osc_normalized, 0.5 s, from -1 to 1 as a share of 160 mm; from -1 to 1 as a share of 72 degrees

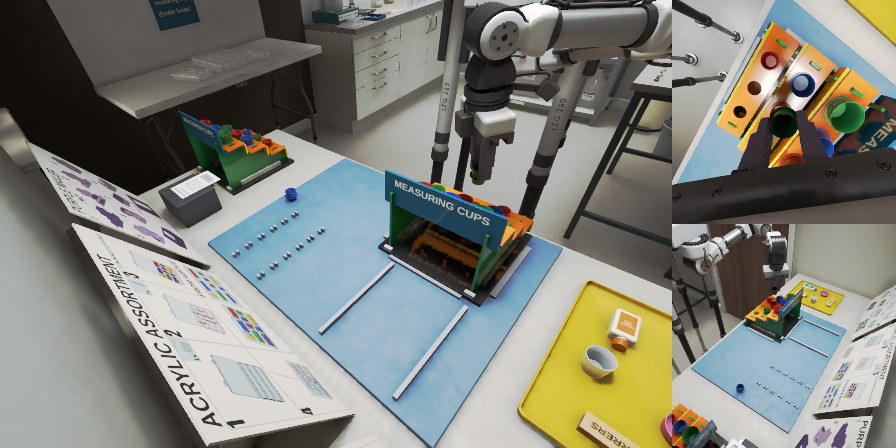R 589 102 210, -6 9 -99, 76 65 1, 29. Base. Camera 1145 234 554, -56 -51 -66, -61 79 -9

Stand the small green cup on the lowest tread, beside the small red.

[-0.325, -0.053, -0.501, -0.004, -0.002, 0.051, 0.56, 0.000, 0.000, 0.000]
